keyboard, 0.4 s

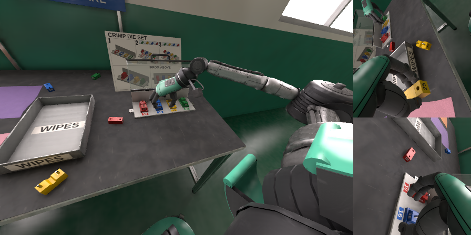R -11 324 417, -3 97 23, -99 0 -14, 50, tips 15 15 124, 24 79 125, 6 79 125, -10 40 66, -21 39 60. L -462 272 26, -14 97 22, -85 0 -52, 17, tips 14 -30 124, 25 -61 125, 8 -63 125, -11 -43 56, -22 -42 51. Base. Head -37 33. Camera 407, 10 68 73, 99 -14 0

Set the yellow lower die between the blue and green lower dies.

R> a55 s59 i1 e7 x1 L> x15 thumb 1 0 0
